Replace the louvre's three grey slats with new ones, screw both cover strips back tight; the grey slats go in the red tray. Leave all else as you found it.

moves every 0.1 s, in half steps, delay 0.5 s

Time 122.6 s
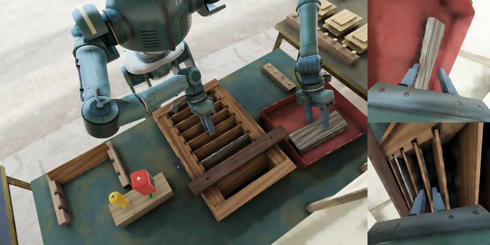C560 R508671344531578446460562567019e438608323 L605675348529575440533433433045e592608452

R421506425e369490491 L432454490502496501500e501478481
R418506425e364492502 L410480476502496501500e499480451
R420506429e365498515 L401498467503496502500e498486431
R419506431e366504528 L398502465503496502500e493486421
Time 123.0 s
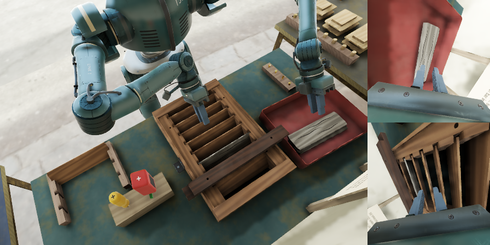C560 R501661346532578446460562567024e430603322 L602661354529574440533433433019e591604460

R417508434500500500500e369508540 L399502468503496502500e487484416
R413506436e369508551 L397500467502496501500
R408506443 L397500467502496501500
R402504448 L397502467503496502500
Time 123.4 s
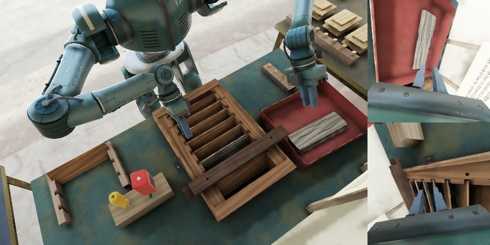C560 R485662330532578446460562567024e401602322 L586653351530575442535434433019e591600451

R400502459 L399504468503496502500
R397498467 L399508468502496501500
R395498477 L401520467502496501500
R392498485 L403534468
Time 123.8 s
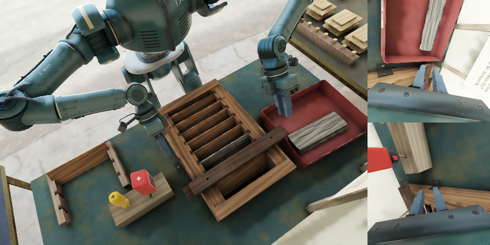C560 R466663316532578446460562567024e374604332 L564653343531577444538436433019e587597433

R393498498501500498500e438534624 L411544471e441518424
R392498507e449534632 L417550473
R392496517e460528637 L432544479
R396498526e474516635 L454532486
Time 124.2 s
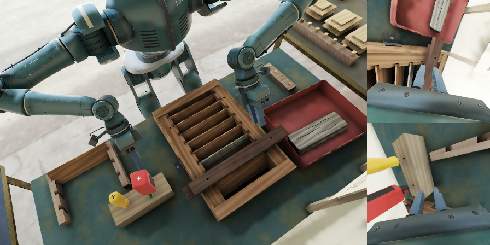C560 R445664308532578446460562567024e352609353 L542655336532578447540438433019e577598412

R398500537e488512636 L477518494
R400502544e500504633
R404510549e510494625 L500500500
R412516549e517490615
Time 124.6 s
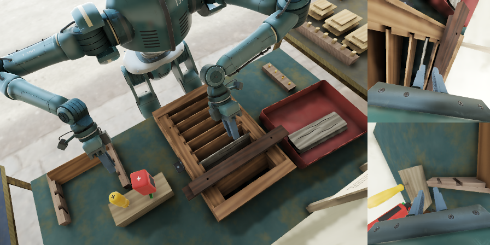C560 R422663307532578447460562567024e340616381 L523664330532578447541438433019e565602398

R430516542
R451514530e514482555
R476508515e506482523
hold
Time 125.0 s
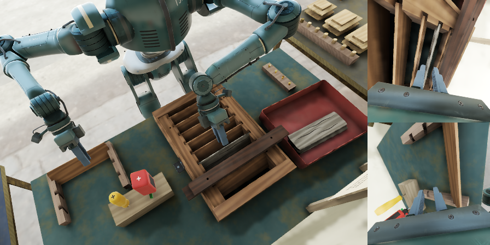C560 R400663315532578446460562567024e339617410 L519668328532578447541438433019e562604396

hold
hold
hold
R504514493e494486484 L506510492
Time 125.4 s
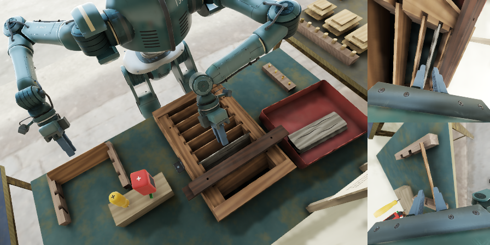C560 R386666323532578446460562567024e342613423 L519668328532578447541438433019e562604396

R507526486e489476471 L508522484
R509532480e487486465 L511530481
R511530481 L511528481
R511530481 L511526481
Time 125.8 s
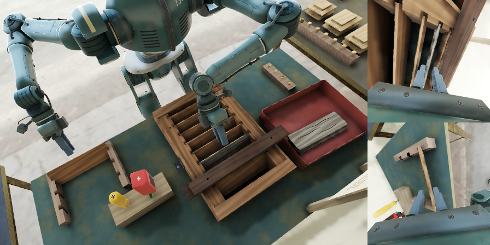C560 R386666324532578447460562567024e342613423 L519668328532578447541438433019e562604396

R511524483 L508522484
R507514490 L506514492
hold
R500500500 L500500500
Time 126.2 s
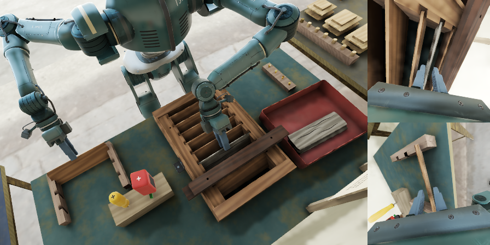C560 R388672320532578447460562567024e340610418 L521672325532578447541438433019e562606395

R500500500500500500476 L500500500500500500481
hold
hold
hold
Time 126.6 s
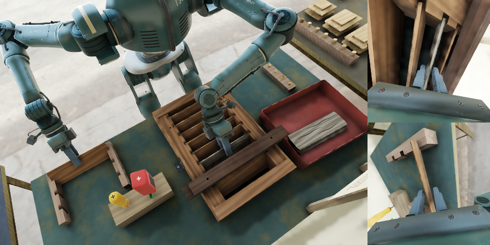C560 R389676318532578447460562567024e339612412 L523676322532578447541438433019e561609395

R499502502
hold
hold
hold
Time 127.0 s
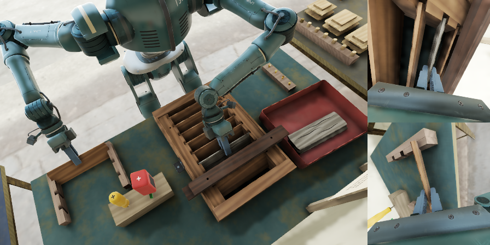C560 R389676317532578446460562567007e339612411 L523676322532578447541438433007e561609395

R496492507 L497490505
R493482514 L494480513
R487468523 L488468521
R483456529e511486551 L484460528
R479448534e516486559 L480450533
R480444533e520484557 L479444539e504480505
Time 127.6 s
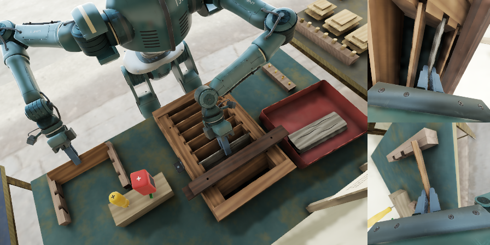C560 R389675318532578446460562567007e339612412 L522676323532579447541438433007e561609395

R501440513e507484522 L478440540e503464507
R526446486 L480442540
R555466458 L493440539500502500500
R577488439e471498389 L514444541
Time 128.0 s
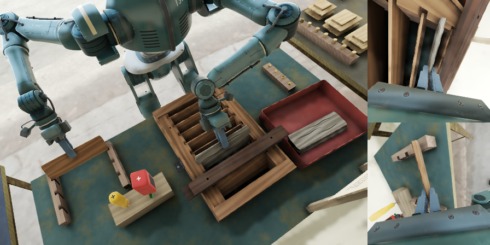C560 R386667324532579447460562567007e342609422 L519667328532578447541438433007e563604396

R592500439e477506373 L550460529500502500500
R596502444e489512367 L583480517498502499500
R601502455 L603496509498502499500
R606502461 L608500505498502499500
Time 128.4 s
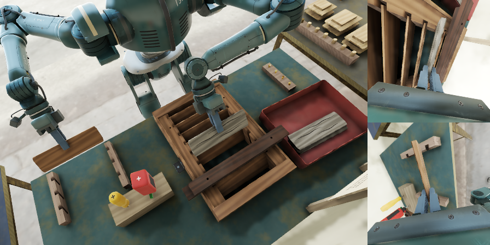C560 R390656322532579447460562567007e341605419 L515654337532578447540438433007e564597398

R607504473500500500500 L607506502498504499500
R606502482 L605504501
R611502493500500500500 L609502503498502499500
R611502503 L606502504498502499500
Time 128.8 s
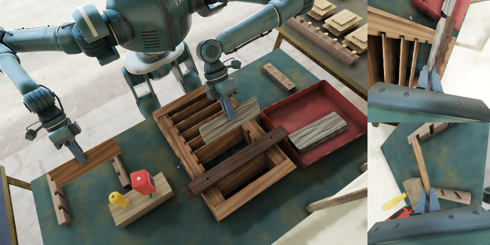C560 R411656310532578447460562567007e338607390 L530649342531578445539437433007e576594411

R610500516 L606504504498502499500
R607498527 L606504504497504498500e517506567
R604496536 L606504504
R601494544e605500412 L606500504498502499500
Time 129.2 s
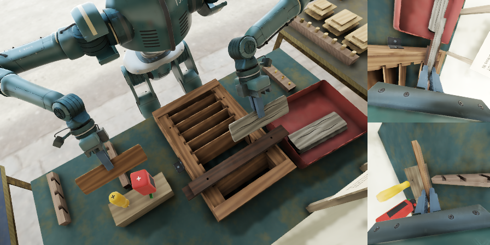C560 R434657306532579447459562567007e347608362 L554650343530577444537436433007e586597429

R598496552 L606502504498502499500
R597498553 L604506503498504499500
R598502552 L595518502498504499500
R602502549 L585532502
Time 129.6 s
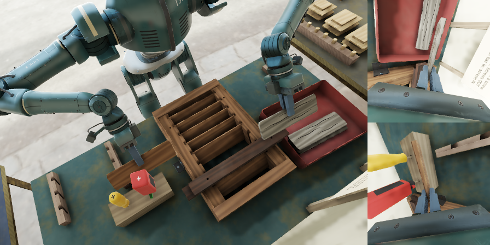C560 R457657311532578447460562567007e365610339 L576650344530576442535435433007e590599444

R602504542e633502471 L554556503
R605506537e635502485 L523572501498500499500
R606508533e628504497 L504572501
R604510529 L499560502
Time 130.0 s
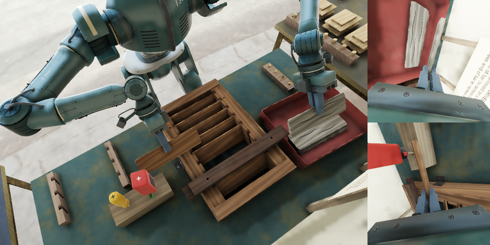C560 R479656322532578447460562567007e391611324 L599652344528575440533434433007e591602451

R584506523498498499500 L497540501
R559506516 L497528501
R529504507 L498514499
R509500501500500500500 L500504500
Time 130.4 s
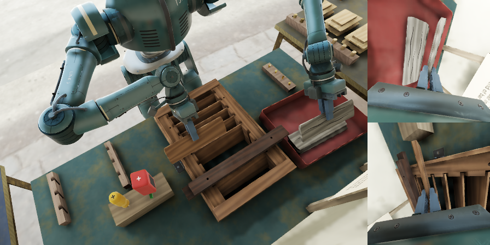C560 R501658331531579447460562568007e419612320 L606666345529575440533433433007e591607451

hold
hold
R500500500
hold
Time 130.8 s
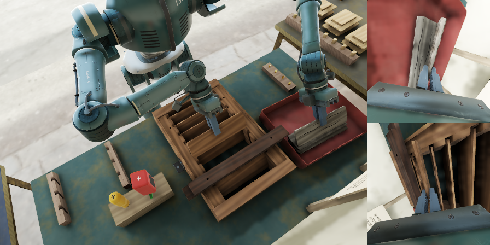C560 R514659334532578447460562567007e433613322 L606672345529574440533433433007e591609450

hold
R503506492 L500502500500500500540
R505514482 L501506503500500500540
R506518480 L501508503500500500538
R507520483
R510524485 L500502500
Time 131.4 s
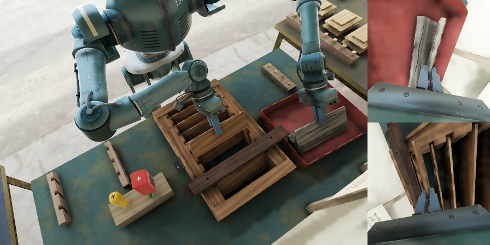C560 R514659334532578447460562567007e434613322 L606672345529575440533433433007e591609450

R511528481
R512536475
R515540471500500500500
R513536473
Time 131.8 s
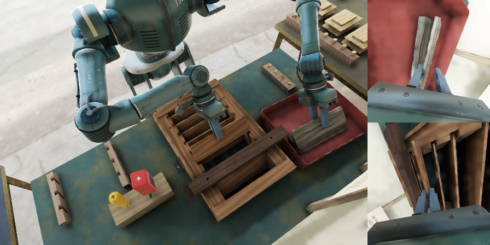C560 R516663331532578447460562567007e433615322 L606674345529574440533433433039e591610450

R510530478
R508524481
R505518486
R503510492
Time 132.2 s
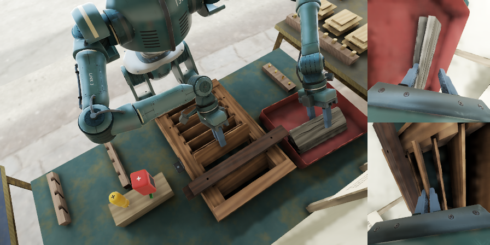C560 R519670326532578447460562567007e433618323 L606674345529574440533433433050e591610450

hold
R499502497
hold
R499502497499502502512
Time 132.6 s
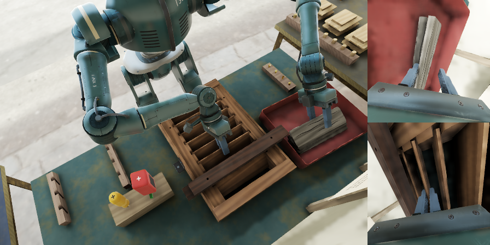C560 R521675322532578447460562567007e434621323 L606674345529574440533433433050e591610450

hold
R500500500
hold
hold
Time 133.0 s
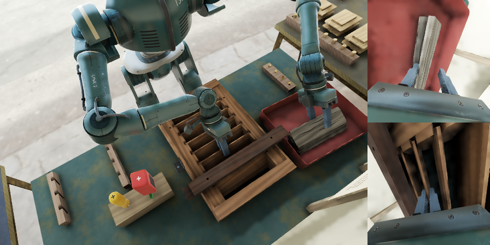C560 R521675322532578447460562567007e434621323 L606674345529574440533433433050e591610450

hold
hold
hold
R494482513 L493500514
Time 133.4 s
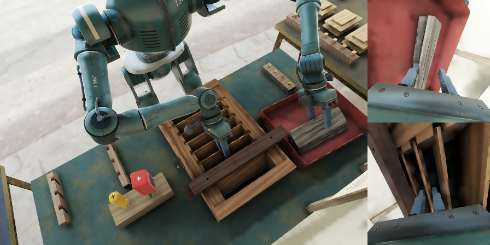C560 R521676322531578446460562567019e434621323 L606674345529575440533433433050e591610450

R486464524 L487496527500500500474e503490524
R480450533 L485478536
R478448533502500501500 L485456533
R473448525505500503500 L484434530
R466452511508500506500 L484422520502500501526
R451464491519500511500 L464428503508500503500
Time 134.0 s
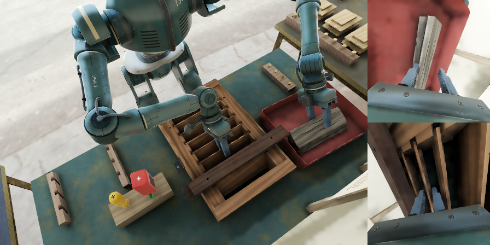C560 R520673324531578446460562567019e434619323 L605674347529575440533433433050e592609452

R436480474528500516500 L440450481514498507500
R430486465532500517500 L421474459519498511500
R428486464534502518500 L409496446523498513500e488468396
R429484466531500518500 L407506442525496512500e481474386
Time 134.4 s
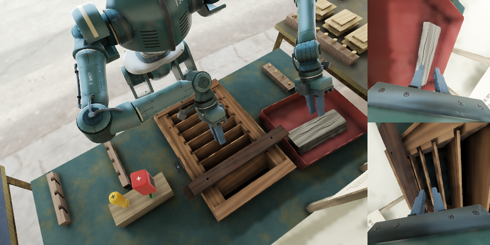C560 R516663329531579448459561568019e432615322 L602665353529574440533433433024e592606459

R429484466531500518500 L407506442525496512500e470480383
R427482465533500520500 L404506442524496514500e461484387
R429484466531500518500 L405506441523496513500
R441484472526500515500 L407504442523498513500
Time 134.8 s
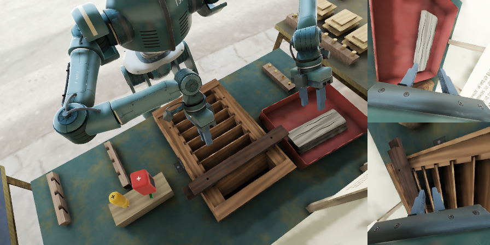C560 R501657324521592465453540579019e416610320 L588654348524582449537443427056e590599446

R454488479521500512500 L405504443524498514500
R475494488512500508500 L407504445525498512500
R491498496 L405504441524498511500
L407504442523496513500
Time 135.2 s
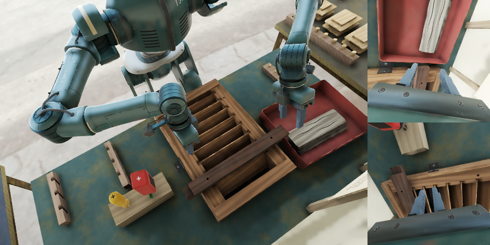C560 R486654317507599488449514585019e406608321 L568655336517592466544462419056e583596422

L410504444523496513500
L426502455518498510500
L446502469513498506500
L475500483505498503500
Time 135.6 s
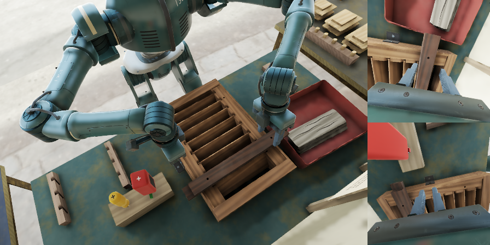C560 R477651313500600501449499586019e403608321 L548656323508598484549482415056e567597400

hold
L501500498
hold
hold
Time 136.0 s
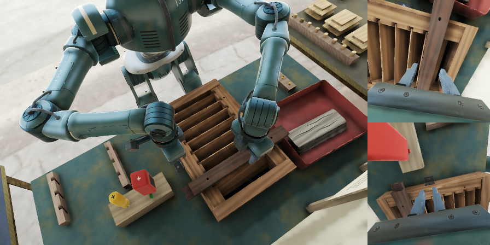C560 R477652313500600500449500586019e403608321 L530656313500600499551499414056e546601386

L501516498
L501532498
L500538500
L500528500
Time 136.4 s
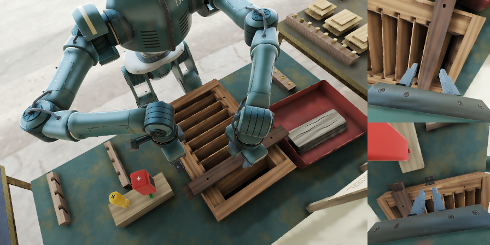C560 R477651313500600500449500586019e403608321 L528656311499600500552501414056e544601385

L500516500
hold
hold
L500500500501500498460
